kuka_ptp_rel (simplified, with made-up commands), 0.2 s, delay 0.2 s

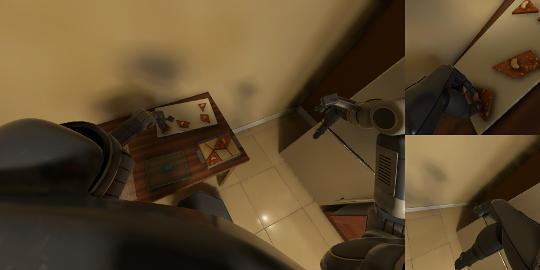R joints 55 58 -54 116 40 -99 32, 491 -259 416, 8 -1 -100, 99 -6 8, 96, tips 15 -12 123, 21 106 124, 4 106 125, -13 107 122, -28 104 102. L joints 99 49 -109 102 21 -54 44, 427 384 156, 0 0 -100, -93 -37 0, 8, tips 15 -29 124, 15 -61 125, 6 -44 66, -10 -41 59, -21 -40 53. Torso joints 684. Base. Head 20 60. Camera 96 23 799, 47 17 -87, 34 -94 0

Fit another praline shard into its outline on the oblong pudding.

L: PTP_REL {A1 -0.60, A2 1.75, A3 1.60, A4 2.10, A5 1.95, A6 -2.15, A7 0.21}
L: GRIP(0.0)
